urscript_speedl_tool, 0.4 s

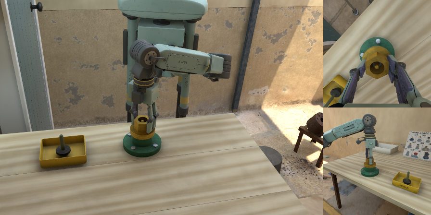R -29 634 901, 0 100 0, 88 0 -47, 52. Camera 728, 3 54 84, 100 -5 0

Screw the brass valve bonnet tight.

speedl(in_tool([0.000, 0.000, -0.048, 0.00, -0.02, 0.00]), a=5)
rq_move(37)
